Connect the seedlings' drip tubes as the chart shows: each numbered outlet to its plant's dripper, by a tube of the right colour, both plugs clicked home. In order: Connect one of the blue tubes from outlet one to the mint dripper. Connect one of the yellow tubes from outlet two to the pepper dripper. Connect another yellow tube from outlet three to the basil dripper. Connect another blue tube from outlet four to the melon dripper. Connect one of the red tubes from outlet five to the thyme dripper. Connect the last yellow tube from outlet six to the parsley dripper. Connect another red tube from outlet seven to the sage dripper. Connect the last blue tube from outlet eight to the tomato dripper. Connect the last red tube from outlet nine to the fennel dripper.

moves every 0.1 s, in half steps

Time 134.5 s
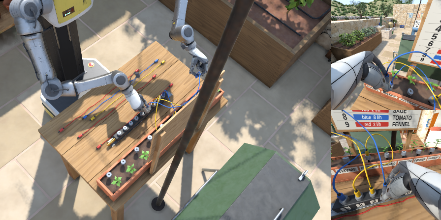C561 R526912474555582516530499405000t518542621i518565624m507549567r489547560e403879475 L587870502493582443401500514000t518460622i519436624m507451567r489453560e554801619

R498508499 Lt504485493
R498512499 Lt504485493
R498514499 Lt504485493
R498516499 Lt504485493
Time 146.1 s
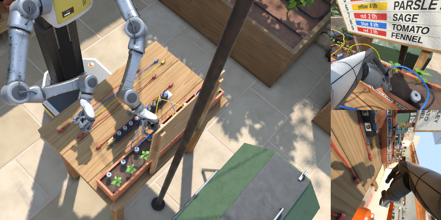C561 R440900432441557443570500428013t516530622i518572623m507547580r489544571e376842444 L530897424502581442400500496000t518459622i519436624m507451567r489454560e504831539

L498512504
L498514504
L498516504
L498518504
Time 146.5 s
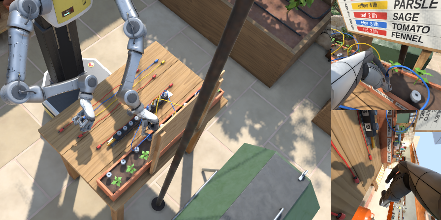C561 R440900432441557443570500428013t516530622i518572623m507547580r489544571e377842444 L530897424503581442400500496000t518459621i519437624m507451567r489454560e503832538

L498518504
hold
hold
hold
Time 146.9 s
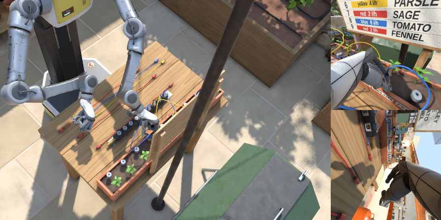C561 R440900432441557443570500428013t516530622i518572623m507547580r489544571e377842444 L530898424503581442400500496000t518459621i519437624m507451567r489454560e502832538

L498502505
L498494505
L498490505
L498490505
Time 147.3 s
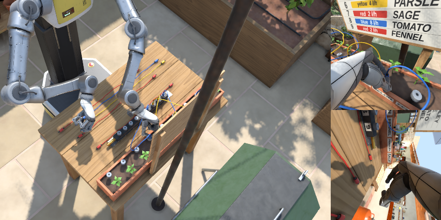C561 R440900431441557443570500428013t516530622i518572623m507547580r489544571e376842444 L530898425502582442400500496000t518459622i519437624m507451567r489454560e504832539

L498496505
L498502505
L498504505
hold
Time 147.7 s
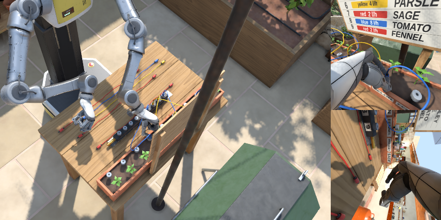C561 R440900432441557443570500428013t516530622i518572623m507547580r489544571e376842444 L530898425502581442400500496000t518459622i519436624m507451567r489454560e503832539

hold
Lt503485494i502513494
Rt500504500i500495499m500500499r500500499 Lt500500501i500501500
Rt500500501i500499500m500500501r500499500 Lt500501500i500499500
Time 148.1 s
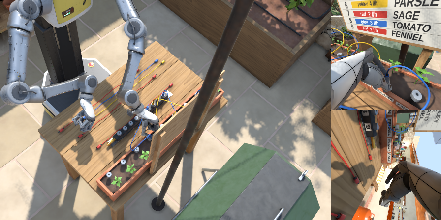C561 R440900432441557443570500428010t517532622i518570623m507547579r489544571e376842444 L530898425502581442400500496000t518460623i518435624m507451567r489454560e503832539

Rt500503500i500497499m500501500r500500499
Rt500499500i500500501m500500501r500500501 L498502504t500501500
Lt500501500i500499500
Rt500499500 Lt499505500i499496500m500500501r500500501
